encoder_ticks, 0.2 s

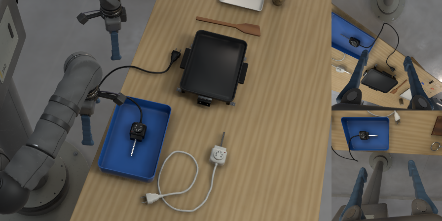R joints 111 49 -86 122 -110 122 -151, 400 -186 345, 0 1 -100, 7 -100 -1, 124. L joints 94 42 -76 123 -126 131 -126, 401 152 288, 0 4 -100, -32 95 4, 108. Camera 638 -858 1597, -2 51 -86, 99 13 5
3306,2601,1067,3431,793,3439,328,124,3115,2521,1178,3450,612,3538,615,108

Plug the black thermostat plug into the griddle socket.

3331,2677,1038,3438,782,3457,247,124,3081,2426,1150,3360,554,3533,750,76
